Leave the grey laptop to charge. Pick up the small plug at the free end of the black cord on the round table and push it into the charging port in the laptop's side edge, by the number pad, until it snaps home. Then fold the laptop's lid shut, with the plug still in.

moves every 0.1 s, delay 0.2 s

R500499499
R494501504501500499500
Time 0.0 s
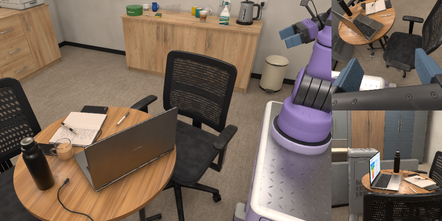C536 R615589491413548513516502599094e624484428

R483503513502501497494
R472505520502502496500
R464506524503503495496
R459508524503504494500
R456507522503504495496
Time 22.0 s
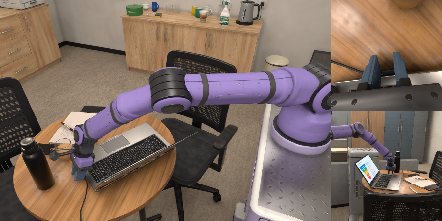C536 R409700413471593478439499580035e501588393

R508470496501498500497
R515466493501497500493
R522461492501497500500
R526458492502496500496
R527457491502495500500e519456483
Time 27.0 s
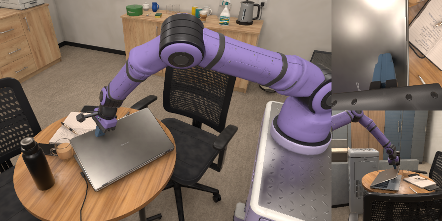C536 R427678448462592500437475574000e507560400

R496521510500502502500
R499517504
R501513502500501501500
R501510502500501501500
R501505500
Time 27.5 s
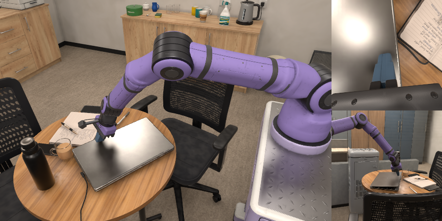C536 R424690453460592501440473576000e503570406

hold
R501499500
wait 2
R501500500500501500500
R501502500
R501502500
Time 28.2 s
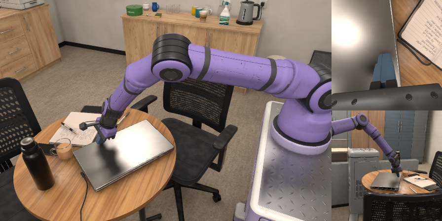C536 R425691454459591501441473576000e503571407

R501501500
R501501500
R501502500
hold
R501501500
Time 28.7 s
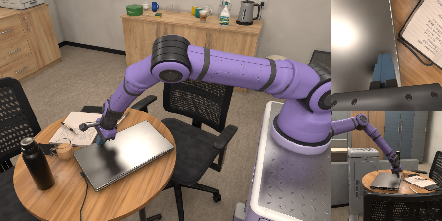C536 R425693454459591501441473576000e502572407

R501501500
R501502500
R501501500
R501501500
R501502500
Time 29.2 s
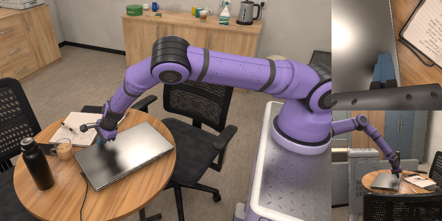C536 R425694454459591501441473576000e502573408

R501503500
R501498500
R501498500
hold
hold
